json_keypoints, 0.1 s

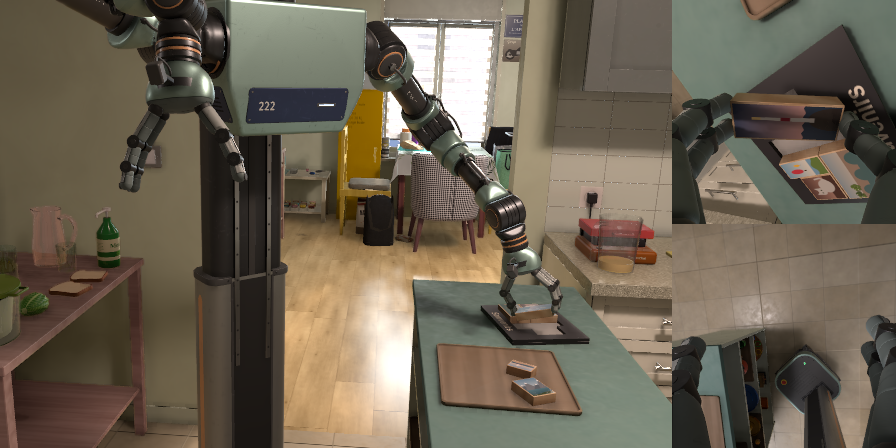R 418 -373 473, 31 -12 -94, -67 -73 -13, 126, tips 0 -75 146, 12 74 147, -12 74 147. L 319 539 79, 29 23 -93, -88 -31 -35, 83, tips 0 52 145, 12 -47 146, -12 -47 147. Base. Camera 1240 -736 619, -78 58 -23, 59 80 3
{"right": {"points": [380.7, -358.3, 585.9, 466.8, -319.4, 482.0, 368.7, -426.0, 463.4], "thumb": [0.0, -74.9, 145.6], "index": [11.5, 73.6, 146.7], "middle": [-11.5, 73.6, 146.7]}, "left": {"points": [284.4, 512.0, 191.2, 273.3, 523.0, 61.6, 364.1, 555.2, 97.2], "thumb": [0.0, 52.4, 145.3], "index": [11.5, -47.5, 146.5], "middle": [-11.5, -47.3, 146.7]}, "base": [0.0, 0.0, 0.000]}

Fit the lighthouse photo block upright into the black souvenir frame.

{"right": {"points": [380.5, -358.4, 585.9, 466.8, -319.6, 482.0, 368.6, -426.2, 463.4]}, "left": {"points": [286.2, 536.6, 190.8, 276.1, 536.7, 63.4, 350.0, 577.9, 88.0], "thumb": [0.0, 39.5, 145.2], "index": [11.5, -36.9, 146.4], "middle": [-11.5, -37.6, 146.7]}, "base": [-0.2, 0.1, 0.000]}
